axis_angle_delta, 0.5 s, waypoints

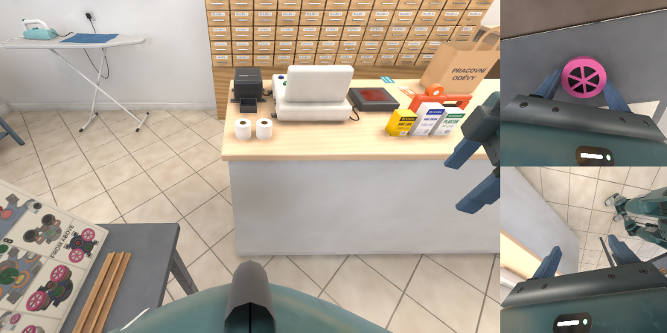R 334 -328 316, 0 1 -100, -91 41 1, 88. L 259 674 17, 0 0 -100, 93 -37 0, 76. Base. Head 0 45. Camera 111 0 569, 71 0 -70, 0 -100 0

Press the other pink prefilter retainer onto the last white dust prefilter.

left position: -0.1 -0.2 9.1; rotation: 0.89 -0.01 0.45 0.1; gripper: 6.6
base: 0.0 0.0 0.0
